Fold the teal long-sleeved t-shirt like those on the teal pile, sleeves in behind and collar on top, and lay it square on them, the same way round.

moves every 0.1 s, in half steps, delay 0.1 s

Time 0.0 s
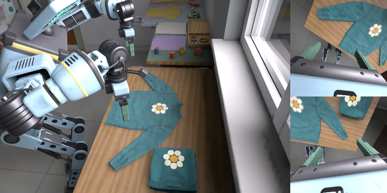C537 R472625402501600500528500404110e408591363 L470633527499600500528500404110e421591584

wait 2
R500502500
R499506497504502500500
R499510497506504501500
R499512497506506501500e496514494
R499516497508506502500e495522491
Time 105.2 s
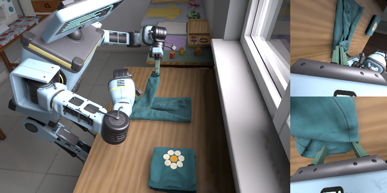C537 R463691469500600498486498401076e464640393 L505663509491578439489438422002e468653600

L492534527493500501500
L493532523495500502500
L496526518495500502500
L497518512
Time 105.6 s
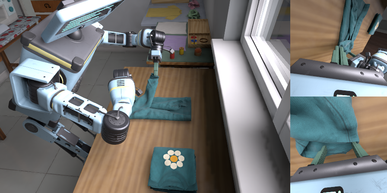C537 R463691469500600498486498401076e464640393 L503670515490575435490434426002e461655606

L498510508
hold
L500502500
hold
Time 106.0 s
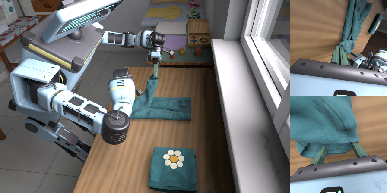C537 R463691469500600498486498401076e464640393 L502672516490575434490433426002e460656607

hold
hold
L506496496502498501500
L511492490504496502500
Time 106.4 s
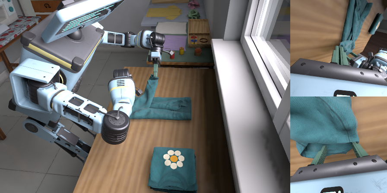C537 R463691469500600498486498401076e464640393 L503671516490575434490434426002e461656606

L519486483507492503500
L528480473511490505500
L536474466514486507500
L538472461517484510500
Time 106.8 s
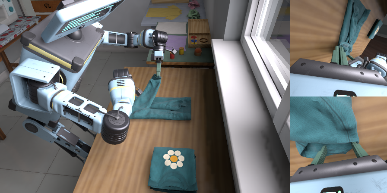C537 R463691469500600498486498401076e464640393 L509667510492580440499440420002e469653599

L536474457519482511500
L528478456517480510500
L520480457515478509500
L518482458515476509500
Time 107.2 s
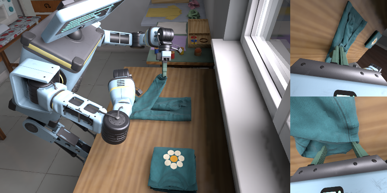C537 R463691469500600498486498401076e464640393 L515662501493586450516451414002e480647585

L517484459514474509500
L514486460514476509500
L513488462513476510500
L513490462513476510500
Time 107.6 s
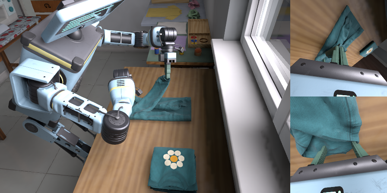C537 R463691469500600498486498401076e464640393 L519659492495591458536463414002e486642574

L513494462514476509500
L513496462514476509500
L516502461512474508500
L519508460510474507500
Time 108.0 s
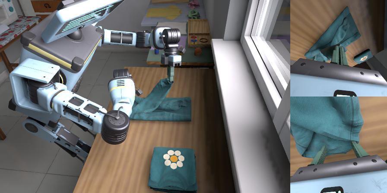C537 R463691469500600498486498401076e464640393 L522658484496594467554474420002e489637562

L519514460508474506500
L519518460508472506500
L519524460508472506500
L518528462508472506500
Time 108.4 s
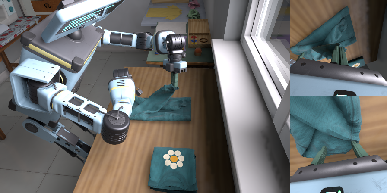C537 R463691469500600498486498401076e464640393 L526662475497596473570483431002e490635551

L517532464510472507500
L515530467508474506500
L515530472509474504500
L514530476512474503500
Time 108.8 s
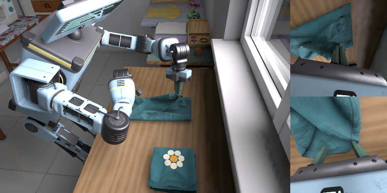C537 R463691469500600498486498401076e464640393 L530669468497598479584491446002e489634540

L513532477513472502500
L510536478513474502500
L510538483513474502500
L509540486511476501500
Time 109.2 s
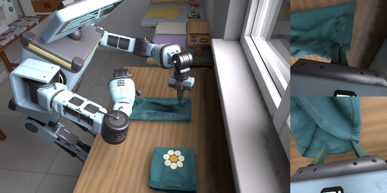C537 R463691469500600498486498401076e464640393 L533677463499599489593497464002e487633530

L505538489509480500500
L504534491506482501500
L503526495504488500500
L499518497502494501500
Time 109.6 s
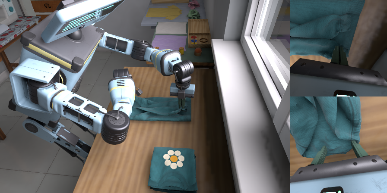C537 R463691469500600498486498401076e464640393 L534684461500600494597499476002e485634524

L500508500502496501500
hold
L501500498
hold
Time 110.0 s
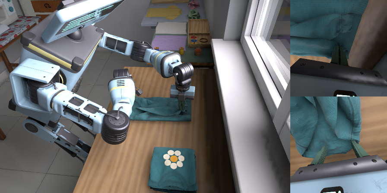C537 R463691469500600498486498401076e464640393 L534685461499600495598499478002e484634523

L500500500
L500502500
L500512500
L498522499500502500500
L498518499
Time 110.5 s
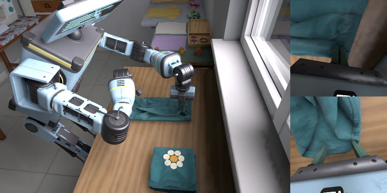C537 R463691469500600498486498401076e464640393 L533687461499600495597500478002e484635523

L500510500
hold
L500504500
L500504500
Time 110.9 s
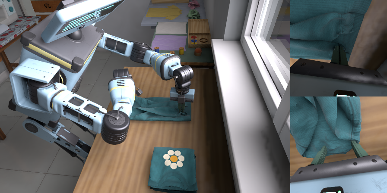C537 R463691469500600498486498401076e464640393 L533689461499600495597499477002e484636523

L500504500
L500504500
L500504500
L500504500
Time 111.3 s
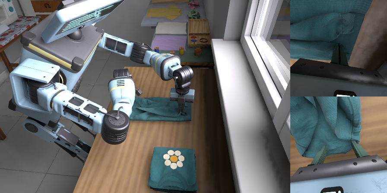C537 R463691469500600498486498401076e464640393 L533690461499600495597499477002e484636523

L500504500
L500504500
L500504500
hold
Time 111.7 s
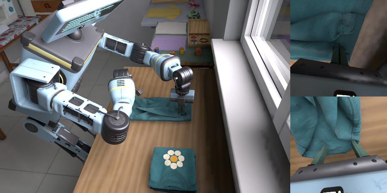C537 R463691469500600498486498401076e464640393 L533691461499600495597499477002e484636522

hold
hold
L503502499500500500532
hold
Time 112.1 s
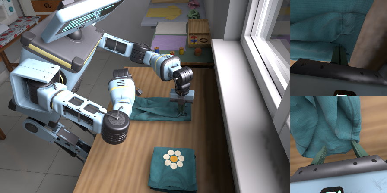C537 R463691469500600498486498401076e464640393 L533691461499600495597499477011e484636522

L504500500
L504500500
L503500499
L503500499
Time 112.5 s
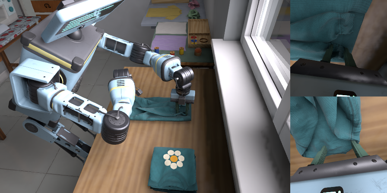C537 R463691469500600498486498401076e464640393 L534691461499600495597499477034e483636521

hold
hold
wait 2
R499500497 L500496500
R498494499500498500500 L500492500
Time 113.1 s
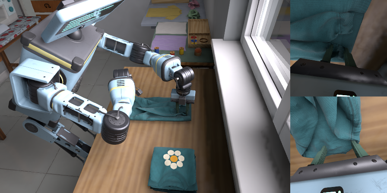C537 R463691469500600498486498401076e463640393 L534691461499600495597499477034e483636521

R498484499500496500500 L500484500497500501500
R500476500500496500500 L500476500
R502468501502496501500 L499468502
R501464498502492501500 L499464502497498501500
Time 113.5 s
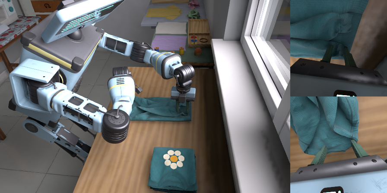C537 R463686469499600499489499401076e464638393 L534686461499600494597499477034e484634522

R500464496503484499500 L497462507495498502500
R500466496505476498500 L493464514493500501500
R499466493507472499500 L489464528493498501500
R499466488507470499500 L482464538490498502500
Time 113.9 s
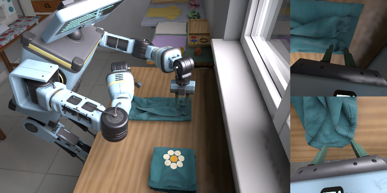C537 R463678468500600502505502400076e464633390 L533677464499599489598499478034e487633531

R500468487508468497500 L476466551490500502500
R501474485506468496500 L474470556490500502500
R500482482505468498500 L474478554492498503500
R501486483507470499500 L473486552492498503500
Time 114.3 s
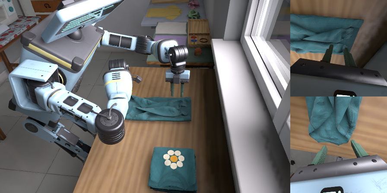C537 R463672464501600508530507405076e461631384 L527671476498598482598498479034e489637549

R505494485506470496500e482492472 L468492545492500503500
R507498486507468494500 L463498540492500503500
R507500486508468493500 L453502538494498504500
R508500484506468492500 L444502538495498502500e485532555
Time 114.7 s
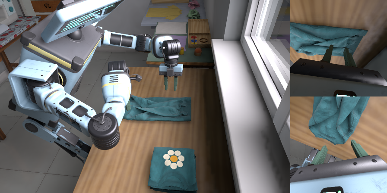C537 R464671461503599514552510415076e456630378 L519670485497597476598498480034e487642563

R508500484506468492500 L436502536495498502500e482532553
R508500484507468494500 L433502535494498504500
R509500485507468494500 L431502529494500504500
R511500485506468492500 L430502527495500502500
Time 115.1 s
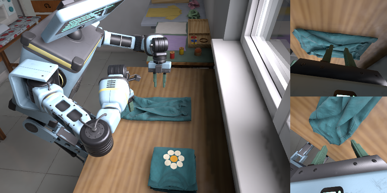C537 R466671457504598520572511431076e451631372 L504670493496596471598498482034e483649574

R510500489506468492500 L432504521495498502500
R508500493507468494500 L435504516494498504500
R507502494507468494500 L445504509494500504500
R506502496506470492500 L452504504495500502500
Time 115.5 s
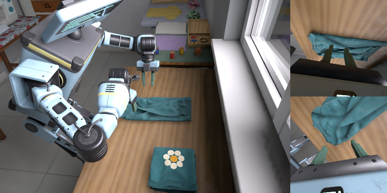C537 R468671455503597525587510452076e447632368 L490671496495594467598499483034e479653582

R506504501504472491500 L458508500497498501500
R507508503504472491500 L463510498499496502500
R509514504506474492500 L466514497
R507516503506476492500 L470516497501498503500
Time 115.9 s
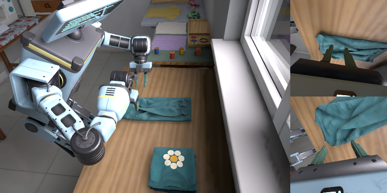C537 R470673456504595530596505472076e445634367 L481673496495594466599499485034e477655583

R505516503504478491500 L477514498
R505514503503482493500e494504495 L482512496500498500500
R505508503502490496500e499496497 L488510497
R504504500501494498500e500498500 L494506499
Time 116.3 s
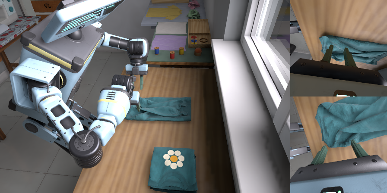C537 R471676456504594533599501485076e444635366 L477676495495594466599500486034e476658583

R502502501
hold
L500500500
hold
R500500500500500500492 L500500500500500500516
R499504497 L502504501
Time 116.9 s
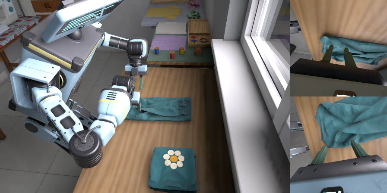C537 R471676456504594533599500486076e444635366 L477676495495594466599500486034e475658583

R501510494 L504510502
R503516493501500498492 L504518500
R505522494 L505524498
R504526497500500500492 L504526495502500501500
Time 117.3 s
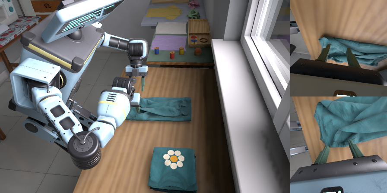C537 R472679455505594534599500486060e442637365 L477679495495594466599500486050e474659584

R503526504 L502526492
R502522510 L498526486
R501520516 L496522480
R502516514 L498516481
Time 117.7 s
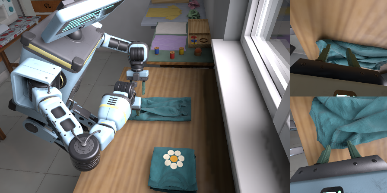C537 R472684456505594534599500486052e443640367 L478685493495594467599500486050e474662582

R502510510 L498510486
R499504506501500498497
L499500497
hold
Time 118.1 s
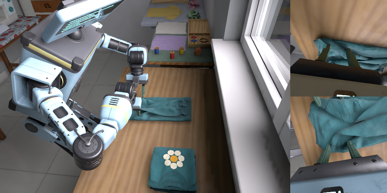C537 R472686458505594534599499486049e444641368 L477687491495594467599500486050e474663580

L500500500
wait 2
R502502501 L501504498
R503508504501500503500 L500508496498500499500
R501510507 L499510493
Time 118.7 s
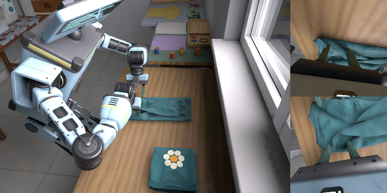C537 R473686459505594534599499486049e444641368 L477687490495594466599500486050e473663580

R501510507 L499510493
R502508505 L498508495
L499506497
R501502503 L501504498
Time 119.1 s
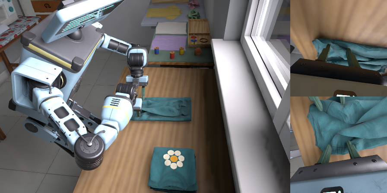C537 R473688460504594534599501486049e444642369 L477689489495594466599500486050e473664579

R502504501 L501504498
R500504500 L501504498
R500504500 L499504497
R499504502 L498504499
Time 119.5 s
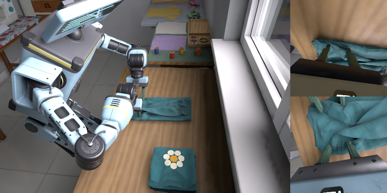C537 R473689460504594534599500486049e444643369 L477690489495594466599500486050e473665579

L500504500
R499502502 L501504498
R501504503 L501504498
hold
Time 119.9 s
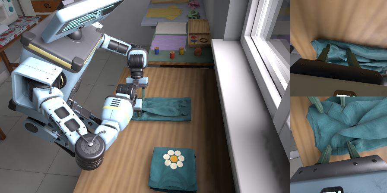C537 R473690460504594534599500486049e445643369 L477691488495594466599500486050e473665579

R500504500 L500504500
hold
L499504497
hold
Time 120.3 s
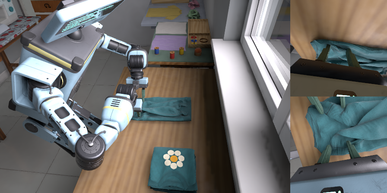C537 R473690460505594534599500486049e444643369 L477691488495594466599500486050e472665579

hold
hold
R500504500 L500504500
B496500500
B484500500
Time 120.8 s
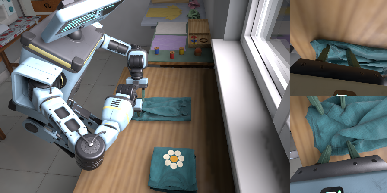C537 R473690460505594534599500486049e444643369 L477691488495594466599500486050e472665579

B469500500
R490502502 B456500500
B448500501
B447500501
